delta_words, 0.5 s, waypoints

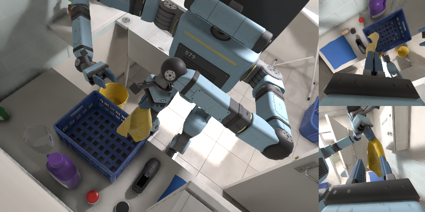R -58 734 534, 66 -34 -67, -71 0 -70, 40. L 85 654 393, -35 92 -19, -32 8 94, 2. Camera 2107, 17 84 51, 98 -20 0

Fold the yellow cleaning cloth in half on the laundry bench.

L left 8 up 4 near 10 tipnear 4 ccw 12 tipleft 13 close 2
